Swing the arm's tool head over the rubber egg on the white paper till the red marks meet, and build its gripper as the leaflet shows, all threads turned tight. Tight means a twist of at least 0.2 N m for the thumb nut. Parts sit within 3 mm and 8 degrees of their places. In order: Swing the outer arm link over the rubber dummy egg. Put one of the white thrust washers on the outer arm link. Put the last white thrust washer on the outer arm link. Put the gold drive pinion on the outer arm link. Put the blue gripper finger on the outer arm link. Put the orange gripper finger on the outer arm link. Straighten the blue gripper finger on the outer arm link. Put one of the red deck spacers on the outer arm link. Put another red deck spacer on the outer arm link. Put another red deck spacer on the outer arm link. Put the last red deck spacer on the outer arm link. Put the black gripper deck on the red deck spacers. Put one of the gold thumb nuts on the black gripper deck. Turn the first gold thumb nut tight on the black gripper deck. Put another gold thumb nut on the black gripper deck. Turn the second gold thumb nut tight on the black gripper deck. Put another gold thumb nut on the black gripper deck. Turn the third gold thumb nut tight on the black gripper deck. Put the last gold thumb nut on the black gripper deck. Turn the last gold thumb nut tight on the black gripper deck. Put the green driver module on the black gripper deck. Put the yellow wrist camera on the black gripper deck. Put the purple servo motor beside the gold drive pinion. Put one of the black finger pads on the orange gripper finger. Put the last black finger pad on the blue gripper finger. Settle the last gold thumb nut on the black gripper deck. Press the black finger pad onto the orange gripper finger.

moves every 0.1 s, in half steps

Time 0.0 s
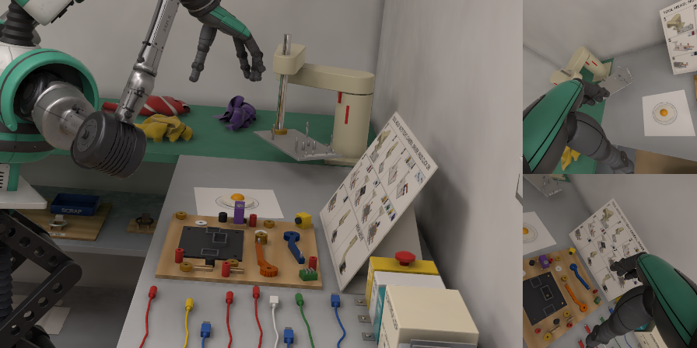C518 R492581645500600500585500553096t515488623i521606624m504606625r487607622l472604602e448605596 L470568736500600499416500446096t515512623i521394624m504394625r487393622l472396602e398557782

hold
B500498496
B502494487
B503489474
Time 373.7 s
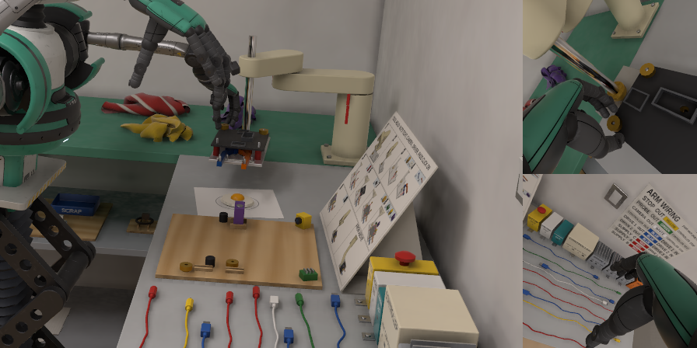C518 R480565540500600500600500493096t515488623i521606624m504606625r487607622l472604602e393572537 L490644798501600500451500413032t515476625i524429626m506430625r490460560l479460555e390594792

L502500501500392500500r500500505
L502498501500392500500r500500504l500500503
L500500500499392502500r500501503
L500500500499392502500
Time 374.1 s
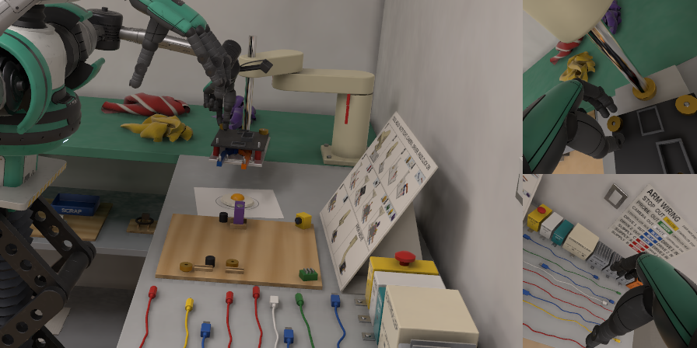C518 R480565540500600500600500493096t515488623i521606624m504606625r487607622l472604602e393572537 L490644798503600500527499404032t515477625i523429626m506430625r490460565l479460559e410589792

L500498500500394503500
L500498500499404504500
L500498500499420502500l500501501e557482483
L500500500499454502500
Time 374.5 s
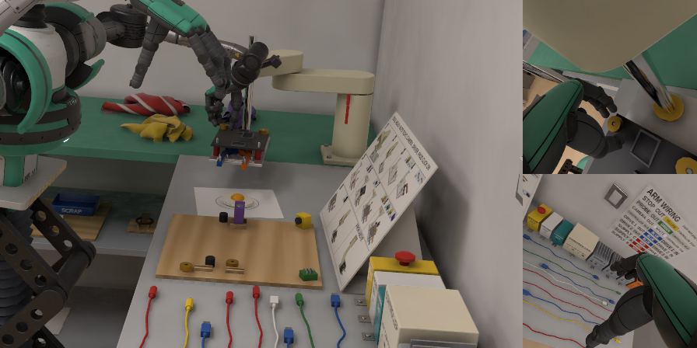C518 R480565540500600500600500493096t515488623i521606624m504606625r487607622l472604602e393572537 L490643798501600501579499439032t515477625i523429626m506430625r490460566l479461559e426585788

L500498500500484500500
hold
hold
L500502500t500497500i500503500m500503500
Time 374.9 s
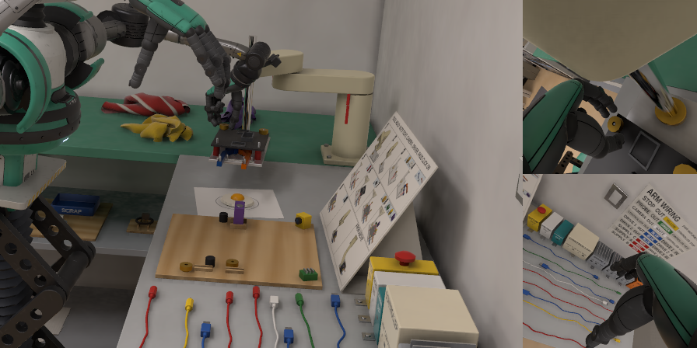C518 R480565540500600500600500493096t515488623i521606624m504606625r487607622l472604602e393572537 L490643798501600501581499441032t515477625i523429626m506430625r490460566l478461560e427584788

L502504501t500495500i500506500m500505500
Lt500495500m500505500
Lt499495500i500506500m500505500
Lt500497499i500502499m500502499
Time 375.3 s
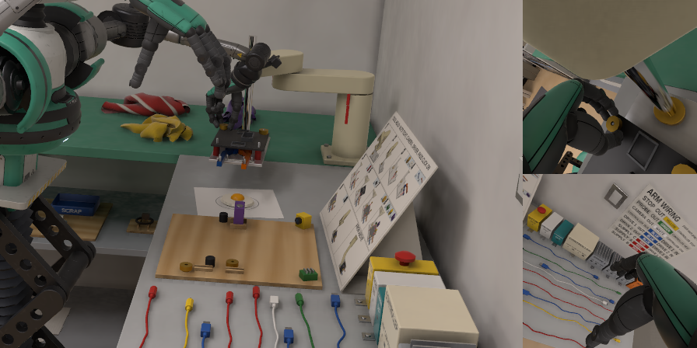C518 R480565540500600500600500493096t515488623i521606624m504606625r487607622l472604602e393571537 L490644798501600500581499441021t515472625i523436626m506436625r490460566l478461560e427584788

L500500500500504500500t501488497i499506498m500505498r500499498l501499498
L500500500500526500500t502481494i499509497m500508497r500500497
L497498500500552500500t502480493i499510497m500509496l501499497
L497498500500572500500t501480493i499510497r500500497l501500497
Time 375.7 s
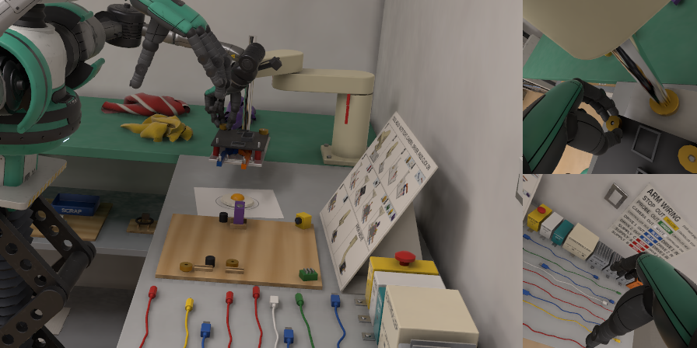C518 R480565540500600500600500493096t515488623i521606624m504606625r487607622l472604602e393571537 L490644798501600500563499423016t516469624i524437625m506438624r490460563l479460557e424585789

L499498502500584500500i498511497m499508497r500500497
L500498500500588500500t500482494i498510497r500500497l500500498
L500498500500590500500t500483494r500500497l500500498
L500498500501590498500t500484495i499509497m500506498l500500498e415530506
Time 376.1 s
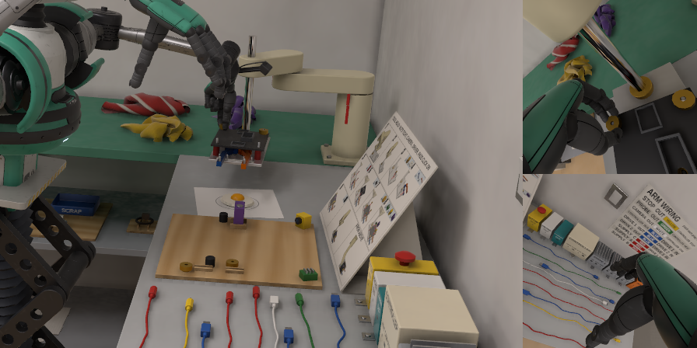C518 R480565540500600500600500493096t515488623i521606624m504606625r487607622l472604602e393571537 L490644798501600500503500400016t516469624i523437625m505438624r490460560l479460554e410588792

L500498500501590498500t499486496i499508498r500499497l500499498
L500498500501590498500t499487496i499507498m501505498l500499498
L500498500500590500500i499506498l500499498e417526492
L500498500500590500500t499488496i499505498m501504498r500499499
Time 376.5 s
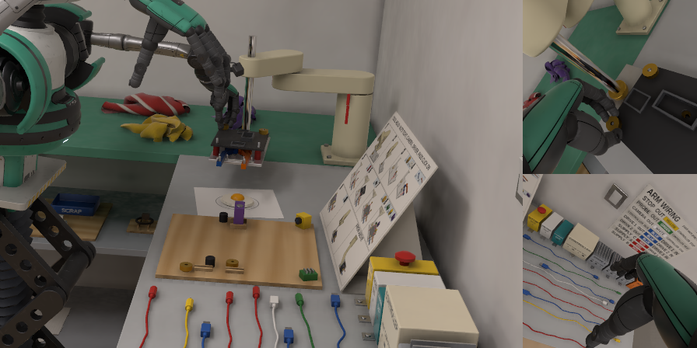C518 R480564540500600500600500493096t515488623i521606624m504606625r487607622l472604602e393571537 L490644798500600500442500419016t516469624i524438625m506438625r490459557l478459552e392594792

L500498500501588498500t499489497l500499499e435520487
L500498500501580498500t499490497i499505499r499499499
L500498500498566499500t499492498i499504499m500503499e472508492
L502498501498542499500t500497500i500501500m500501500r499500500
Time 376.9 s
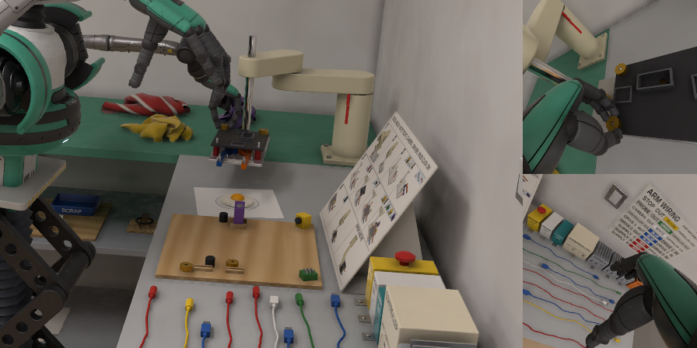C518 R480565540500600500600500493096t515488623i521606624m504606625r487607622l472604602e393572537 L490644798501600500408501460017t516470624i524437625m506437625r490458556l478458551e382597790

Lt500501500i500499500m500499500r501501501l500501500
L500496500t500501500
L500496500500492500500t500501499i500498500m500498500
L500498500500466500500t500501500i500497500m500497500
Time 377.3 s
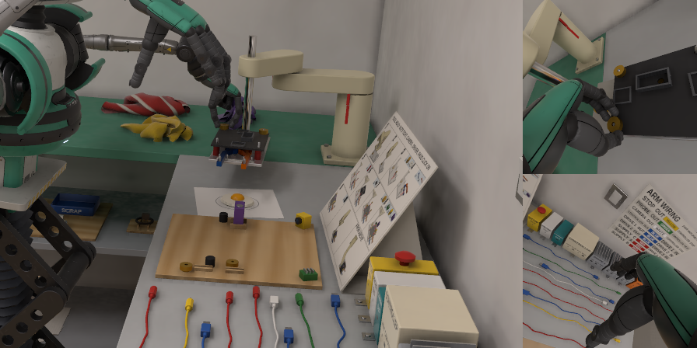C518 R480565540500600500600500493096t515488623i521606624m504606625r487607622l472604602e393572537 L490644798501600500409501459022t516472624i524436625m506436625r491459557l478459551e382597789

L501500498500438500500t500504500i500495500m500495500r500500501l501500501e526496507
L501500498497414500500t499505500i500495500m500495500r500501503l501501503
L501498498497398500500t499504500i500496500m500496500r499499505
L500500500500392500500r499500504l500501506
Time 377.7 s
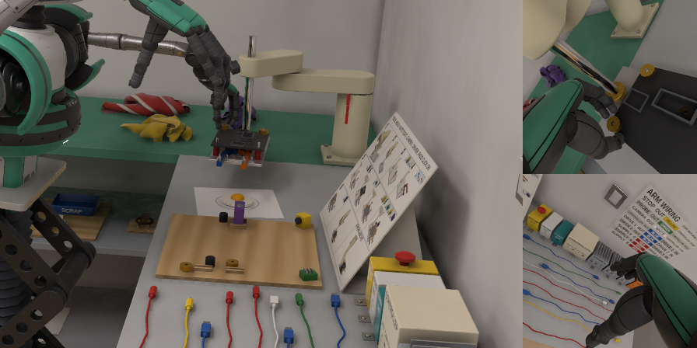C518 R480565540500600500600500493096t515488623i521606624m504606625r487607622l472604602e393572537 L490643798502600499452500412032t515477624i524430625m506430625r490459561l479460554e390594792

L500500500502392501500
L500502500500392503500r500500502
L500500500500392503500r500500502l500500502
L499500502500392503500r500500502e601472487
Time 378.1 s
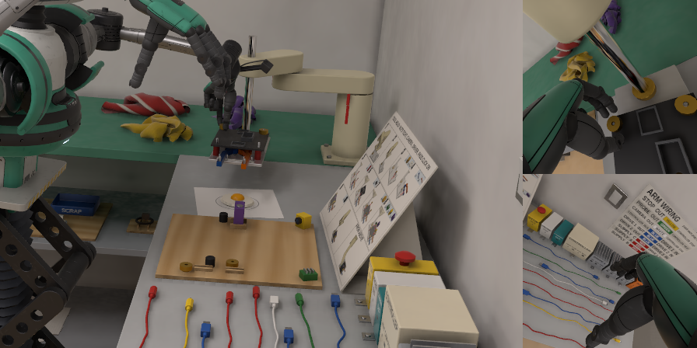C518 R480565540500600500600500493096t515488623i521606624m504606625r487607622l472604602e393572537 L490644798502600500527499404033t515477624i524430625m506430625r490459564l478461559e410589792

L499500502500394503500t500497500i500502500m500502500r500500503
L500498500499402502500t500495500i500504500m500504500e575476480
L500500500499420502500t500495500i500504500m500504500
L500500500502454501500t500495500i500504500m500504500
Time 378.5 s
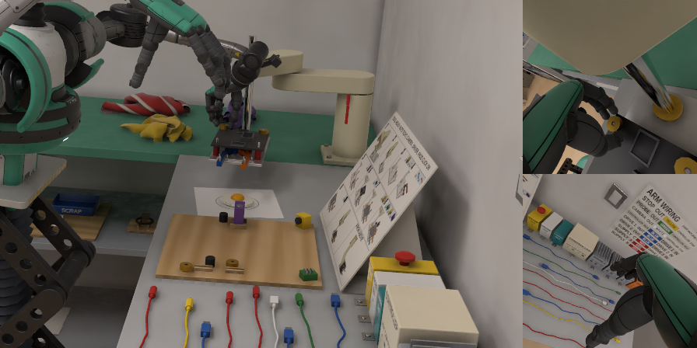C518 R480565540500600500600500493096t515488623i521606624m504606625r487607622l472604602e393571537 L490643798502600500580499439024t515473624i524434625m506433625r490459566l478461559e426584788

L500504500502484501500t500496500i500504500m500504500
Li500501500m500501500
L499500502500504500500t501488496i499506498m500505498r500500498l501500499
L499500502500526500500t502482494i499508498m500508497r500500497l501500497
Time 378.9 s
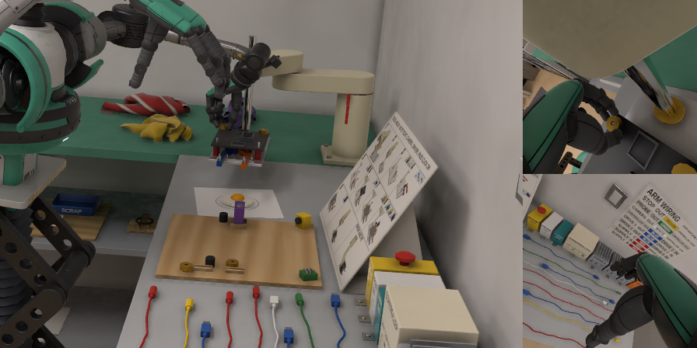C518 R480565540500600500600500493096t515488623i521606624m504606625r487607622l472604602e393571537 L490644798501600501579499439018t515469624i524437625m506436625r490459565l479461559e427584788

L500500500500552500500t501484495i499507498
L498498499500574500500r500500497
L497498500500584500500t500488496i499505498r500500497l501499498
L497498500500588500500t500486495l501499498
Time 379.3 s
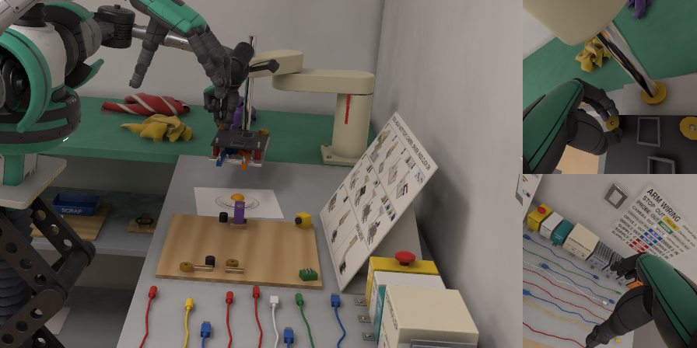C518 R480565540500600500600500493096t515488623i521606624m504606625r487607622l472604602e393571537 L490644798501600500537500407016t516469624i524438625m506437625r490460562l479460555e418586791

L500498500500590500500t500485495i499506498r500500497l500499498e419526512
L500498500500590500500t500482494i499508498m500508497l500500498
L500498500501590498500r500499497l500500498e412534501
L500498500501590498500l500499498
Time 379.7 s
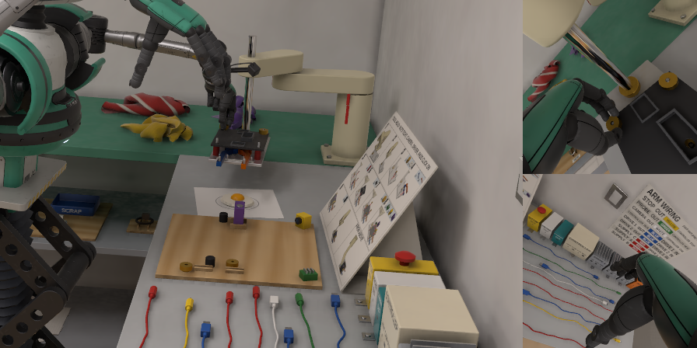C518 R480564540500600500600500494096t515488623i521606624m504606625r487607622l472604602e393571537 L490644798501600500472500404016t516468624i524438625m506437625r490459559l479460553e401592793

L500498500501590498500t499483495i499506498r500499498l500499498
L500498500501590498500t499484495r500499498e425522489
L500498500500590500500t499485495m499507497l500499499
L500498500500580500500t499487496i499505499r499499499e452516488
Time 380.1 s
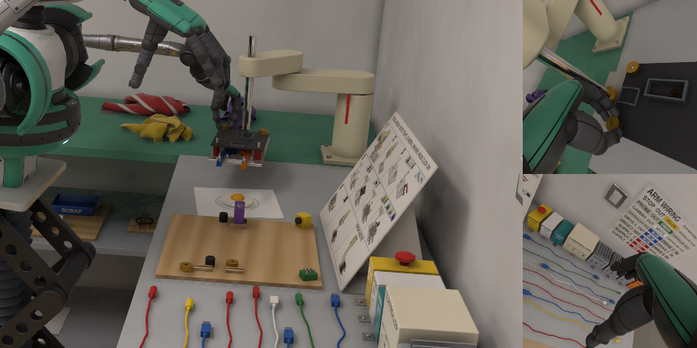C518 R480565540500600500600500493096t515488623i521606624m504606625r487607622l472604602e393572537 L490644798500600501419500441016t515468624i524438625m506437625r490458557l478458551e386596791

L502498501500566497500t500490497i499503499m500505498
L502498501500542497500t500497499i500501499m501502499r500500501
L502498501498518499500t500500499i500499500m501499500r501500500l500501500
L502496501497502500500t499501500i500499500m500498500
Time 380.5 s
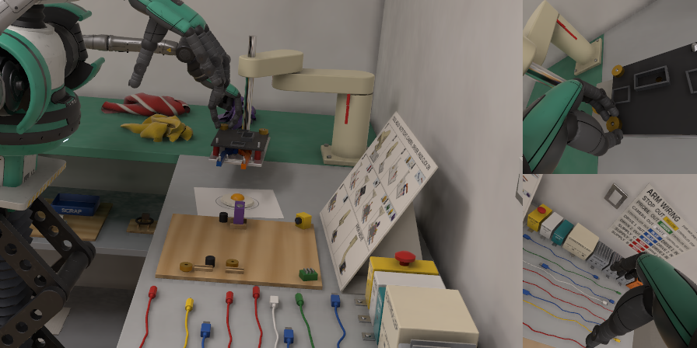C518 R480565540500600500600500493096t515488623i521606624m504606625r487607622l472604602e393572537 L490644798501600500407501464019t516471624i524438625m507436625r491458557l478458551e382597789

L500496500497492500500t499501500i500498500m500497500
L500496500500466500500t500501500i500497500m500497500e509502502
L500498500500436500500t500504500i500494500m500495500r500501502l501500501
L501500498500412500500t500505500r500503503l500501503
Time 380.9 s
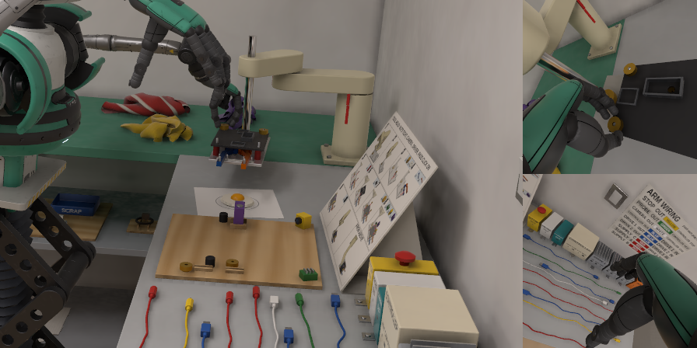C518 R480565540500600500600500493096t515488623i521606624m504606625r487607622l472604602e393572537 L490643798501600500423501436026t516474624i524433625m506432625r491459557l478459552e384597790

L501502498499400502500i500496500r499501506e570486513
L501502498500394500500r499501504l500502505
L502498501500392500500i500498501m500499501r500501503l500500504
L500500500499392502500i500499501r500500502
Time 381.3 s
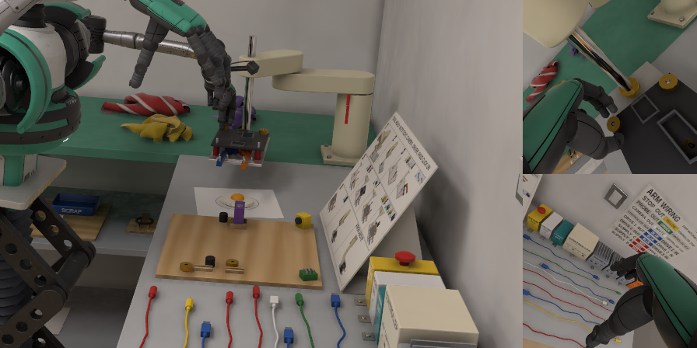C518 R480565540500600500600500493096t515488623i521606624m504606625r487607622l472604602e393571537 L490643798502600499489500401032t515477624i524430625m506429625r490461563l478460557e400592793

L500500500500392503500r500500502l501500502
L500500500500392503500r500500502l501500502
L500500500500394503500r500500502
L500500500499404502500l500500501
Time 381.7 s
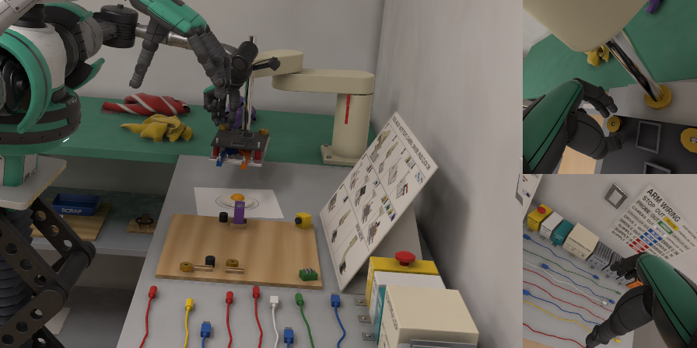C518 R480565540500600500600500493096t515488623i521606624m504606625r487607622l472604602e393572537 L490644798502600500561499421032t515477624i524430626m506429626r490460565l479460559e420586790

L498500499499420502500r500499501
L498498499499452502500
L500498500
hold
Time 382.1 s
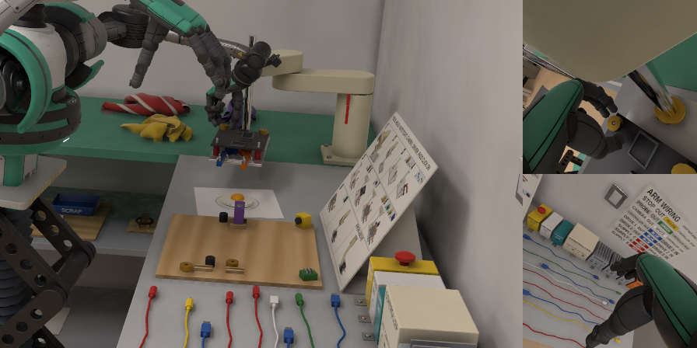C518 R480565540500600500600500493096t515488623i521606624m504606625r487607622l472604602e393571537 L490643798501600500581499442032t515477624i524430626m506429626r490460566l478460559e427585788

hold
L499502502t500498501i500504500m500504500
L497506503t500496501i500506500m500506500
Lt500495500i500506500
Lt500494500i500505500m500505500
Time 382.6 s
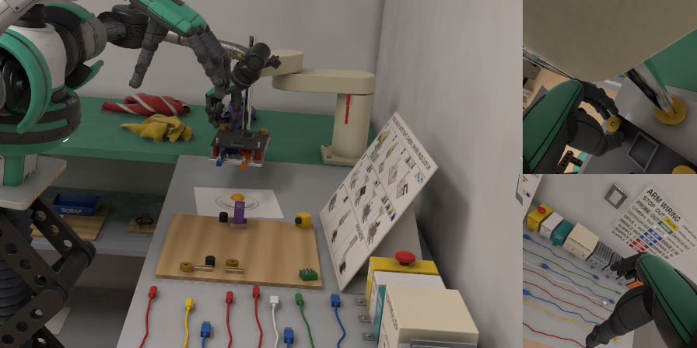C518 R480565540500600500600500493096t515488623i521606624m504606625r487607622l472604602e393571537 L490644798501600500581499442024t515474625i524435626m506434626r490460566l478460559e427585788

Lt500494499i500503499m500503499
L500500500500504500500t501488496i499505498m500505497r500500498l500500498
L500500500500526500500t501487496i499505498m500504498r500500497
L499498502500552500500t500489497l501500497
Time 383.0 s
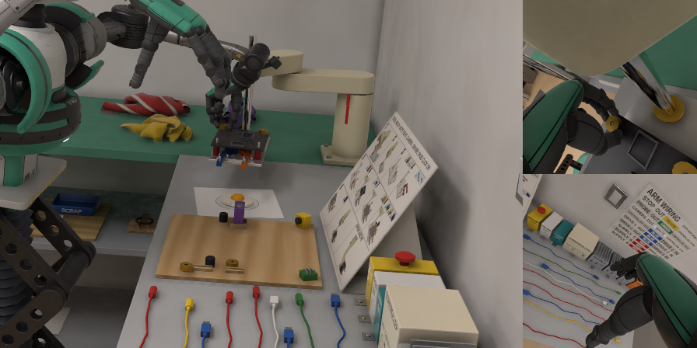C518 R480565540500600500600500493096t515488623i521606624m504606625r487607622l472604602e393571537 L490644798501600500576499436018t516470624i523437625m506437624r490460564l478460558e426585788

L499498502501572498500t501485496i499507498m500506498r500500497
L499498502501584498500t501482494i499508497m499507497r500500497l501499498
L500498500503588500500i499509497l500500498
L500498500502590501500t501483495i499508498r500500497l500500498
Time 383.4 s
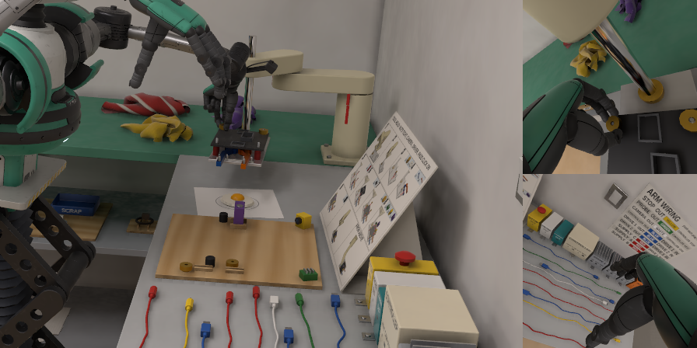C518 R480565540500600500600500493096t515488623i521606624m504606625r487607622l472604602e393571537 L490645798501600500529500404017t516470624i524438625m506438624r491460561l479460555e414587792

L500498500500590500500m500506498l500500498e415528506
L500498500501590498500t500484495r500499497l500499498
L500498500501590498500t500485496m500505499l500499498e410532497
L500498500500590500500t500486496i499507498l500499498
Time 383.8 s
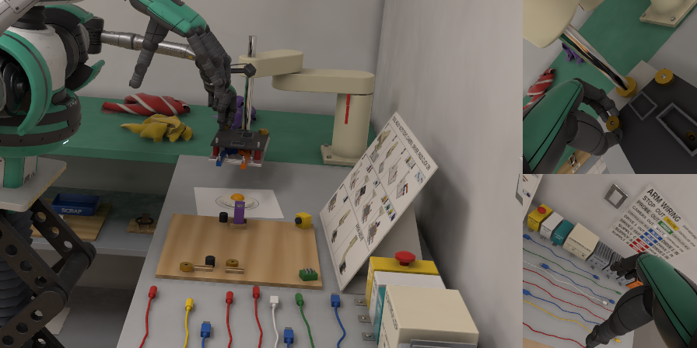C518 R480565540500600500600500494096t515488623i521606624m504606625r487607622l472604602e393572537 L490644798500600501464501407017t516470624i524437625m506438625r491459558l479459553e396593792

L500498500498590499500t499487496m500504498r499499499e424526487
L500498500498588499500t499489497i499506498r499499499l500499499
L500498500500580497500t499490497i499505498m501503498e451518487
L500498500500566497500t499493498i499504499m500502499
